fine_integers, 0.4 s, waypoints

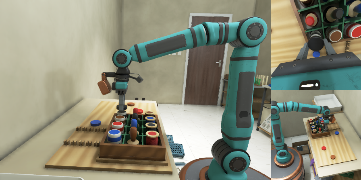R 611 -54 127, 0 0 -100, 12 99 0, 51. Camera 619 707 366, -9 -97 -21, -100 9 3
61136,-5433,12653,1908,31331,41,5091

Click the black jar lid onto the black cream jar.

61234,-5439,11156,1944,31393,-12,3969
